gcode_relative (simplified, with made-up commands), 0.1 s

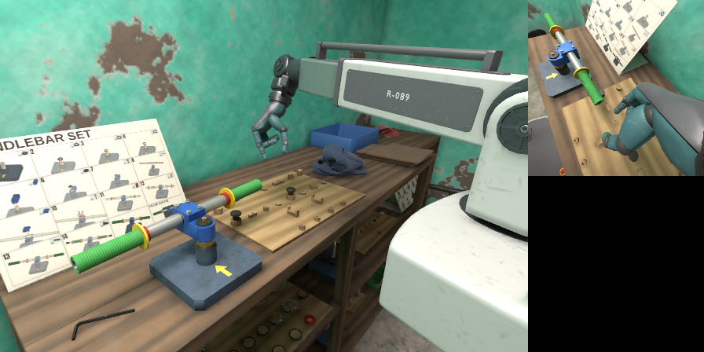R 599 30 192, -53 -4 -85, 58 71 -40, 22, tips 15 20 122, 15 76 123, 6 37 86, -8 31 78, -18 32 70. Base. Camera -58 510 433, 77 -53 -36, -56 -83 2

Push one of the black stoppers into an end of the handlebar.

G91 G1 X6.1 Y-13.0 Z-1.0 A3.0 B-0.9 C-2.7 S21.6
